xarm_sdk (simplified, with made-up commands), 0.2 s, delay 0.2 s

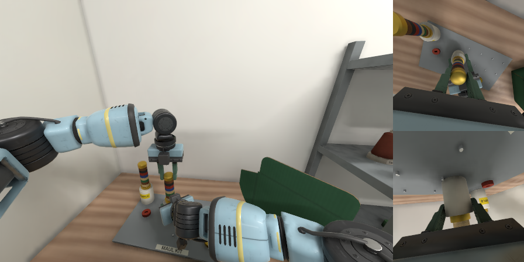R 528 271 69, 52 63 -57, -77 64 0, 57. L 530 272 203, 1 0 -100, 35 -94 0, 36. Base. Camera 197 34 523, 88 34 -34, 36 -93 0
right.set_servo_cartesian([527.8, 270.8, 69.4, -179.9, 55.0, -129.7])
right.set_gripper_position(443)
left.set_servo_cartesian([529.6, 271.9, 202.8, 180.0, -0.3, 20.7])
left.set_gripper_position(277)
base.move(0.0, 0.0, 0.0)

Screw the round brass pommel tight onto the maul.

right.set_servo_cartesian([527.3, 270.7, 69.4, -179.9, 55.0, -128.7])
right.set_gripper_position(366)
left.set_servo_cartesian([528.7, 271.6, 203.0, 180.0, -0.4, -23.7])
left.set_gripper_position(171)
base.move(-0.1, -0.1, 0.0)
